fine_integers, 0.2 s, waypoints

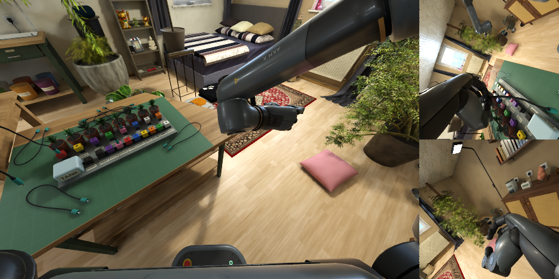R 501 -244 264, 83 -43 -35, -47 -88 -1, 5, tips 17 31 107, 25 62 109, 6 44 75, -13 40 66. L 375 510 310, 44 8 -89, -38 92 -11, 0, tips 15 -43 107, 24 -49 109, 6 -45 63, -14 -43 56. Base. Head -1 47. Camera 129 -2 526, 68 -2 -74, -3 -100 0
50122,-24436,26440,23123,-5842,16073,549,1729,3107,10730,2533,6202,10856,560,4411,7493,-1312,4036,6639,37548,50991,30952,-5615,26183,-269,0,1531,-4272,10740,2411,-4918,10879,560,-4452,6335,-1354,-4263,5615,0,0,0,-259,8275

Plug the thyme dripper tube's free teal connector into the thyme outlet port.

50121,-24441,26439,23123,-5842,16073,542,1677,3064,10725,2531,6207,10853,560,4412,7504,-1318,4035,6649,37521,50977,30982,-5614,26184,-268,0,1876,-5229,10242,2325,-3987,10238,560,-4453,6373,-1335,-4185,5681,-4,0,-3,-259,8275
